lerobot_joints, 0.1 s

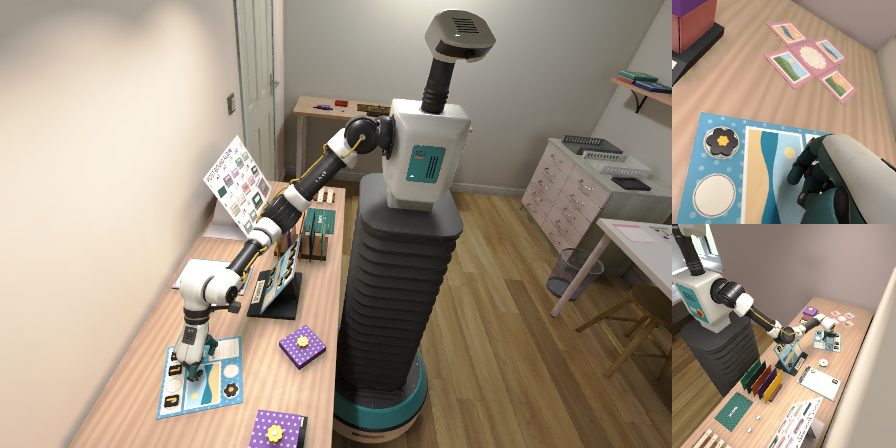R joints 14 40 66 47 -58 -5, 449 -532 30, -13 13 -98, 97 -18 -15, 23, tips 17 20 107, 16 74 108, 6 43 74, -10 40 66, -21 39 60. Torso joints 440. Base. Camera 948 -231 888, -81 0 -59, -6 99 9
{"j1.pos": 14.0, "j2.pos": 40.0, "j3.pos": 66.3, "j4.pos": 46.7, "j5.pos": -57.6, "j6.pos": -4.9, "grip.pos": 24, "thumb_x.pos": 16.5, "thumb_y.pos": 20.2, "thumb_z.pos": 106.6, "index_x.pos": 16.4, "index_y.pos": 73.6, "index_z.pos": 108.0, "middle_x.pos": 6.5, "middle_y.pos": 43.5, "middle_z.pos": 73.7, "ring_x.pos": -9.7, "ring_y.pos": 40.3, "ring_z.pos": 66.0, "little_x.pos": -21.4, "little_y.pos": 38.8, "little_z.pos": 59.8, "t1.pos": 440.3, "forward.pos": 0.0, "left.pos": 0.0, "turn_left.pos": 0.0}

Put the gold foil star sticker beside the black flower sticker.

{"j1.pos": 11.7, "j2.pos": 40.7, "j3.pos": 68.4, "j4.pos": 40.6, "j5.pos": -58.2, "j6.pos": 7.8, "grip.pos": 24, "thumb_x.pos": 16.7, "thumb_y.pos": 20.3, "thumb_z.pos": 106.7, "index_x.pos": 16.1, "index_y.pos": 73.4, "index_z.pos": 107.9, "middle_x.pos": 6.5, "middle_y.pos": 43.2, "middle_z.pos": 73.3, "ring_x.pos": -9.8, "ring_y.pos": 40.3, "ring_z.pos": 65.7, "little_x.pos": -21.2, "little_y.pos": 38.8, "little_z.pos": 59.9, "t1.pos": 440.3, "forward.pos": -0.1, "left.pos": -0.1, "turn_left.pos": 0.0}
